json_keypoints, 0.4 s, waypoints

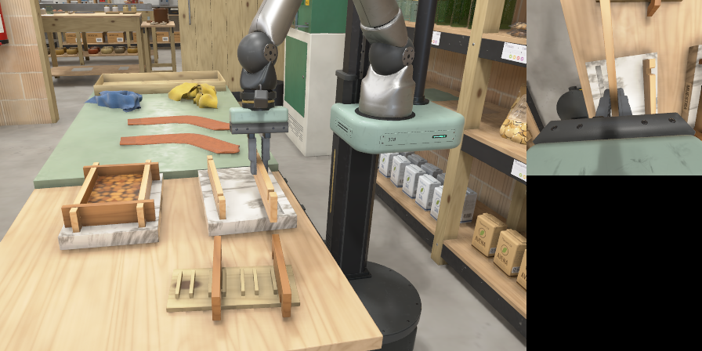R 348 -421 110, 15 -1 -99, -5 -100 1, 12. Camera 1165 -585 443, -90 19 -39, 20 98 1
{"arm": {"points": [329.6, -419.2, 228.8, 348.9, -405.1, 110.2, 347.4, -436.6, 110.4]}}

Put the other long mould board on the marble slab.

{"arm": {"points": [243.7, -394.7, 212.9, 261.9, -385.0, 94.2, 261.8, -405.0, 94.3]}}
